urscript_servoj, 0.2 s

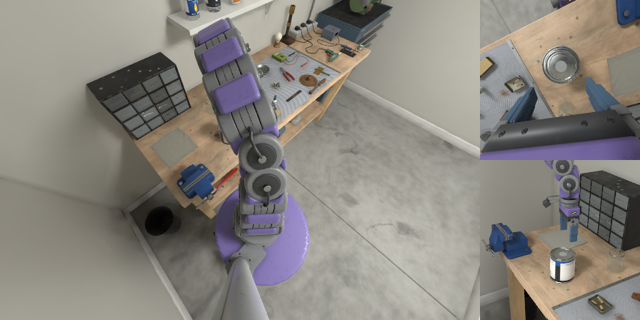R joints 42 12 -11 20 20 21 -26, 497 -277 217, 1 -1 -100, 22 98 0, 94. Torso joints 175. Base. Camera 20 92 805, 33 -33 -88, -70 -71 0
servoj([0.7375, 0.2019, -0.1907, 0.3473, 0.3444, 0.3738, -0.4453])
rq_move(0)
set_torso([0.175])
set_base([0.000, 0.000, 0.0000])

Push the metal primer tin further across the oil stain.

servoj([0.7304, 0.1823, -0.1851, 0.3555, 0.3413, 0.3876, -0.4533])
set_base([0.000, 0.000, -0.0002])
